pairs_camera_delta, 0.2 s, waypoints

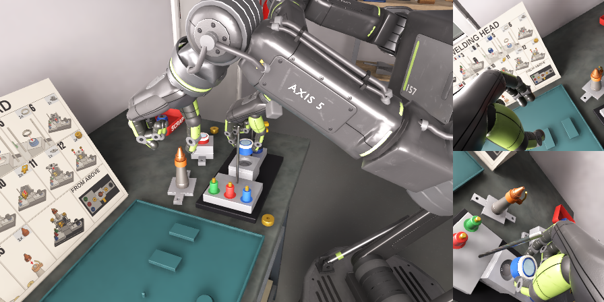R 42 -16 770, 6 75 66, -93 -19 30, 18, tips 16 23 124, 15 68 125, 7 45 63, -10 43 56, -22 42 51. L -83 -15 516, 5 74 67, 93 20 -30, 44, tips 15 -17 124, 24 -76 125, 6 -76 126, -10 -41 66, -21 -39 59. Base. Camera 507, 1 -85 -53

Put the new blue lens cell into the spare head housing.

R: position x=+0 y=+16 z=+9 rotation rx=-0.1 ry=-0.1 rz=+0.1 grip=-15 thumb thumb_x=+1 thumb_y=+15 thumb_z=-4 index index_x=+1 index_y=-15 index_z=-4 middle middle_x=+0 middle_y=+0 middle_z=+0 ring ring_x=+0 ring_y=+0 ring_z=+0 little little_x=+0 little_y=+0 little_z=+0 | L: position x=+0 y=+0 z=+0 rotation rx=-0.1 ry=+0.0 rz=+0.0 thumb thumb_x=+0 thumb_y=+0 thumb_z=+0 middle middle_x=+0 middle_y=+0 middle_z=+0 ring ring_x=+0 ring_y=+0 ring_z=+0 little little_x=+0 little_y=+0 little_z=+0 | base forward=+0 left=+0 turn_left=+0.0
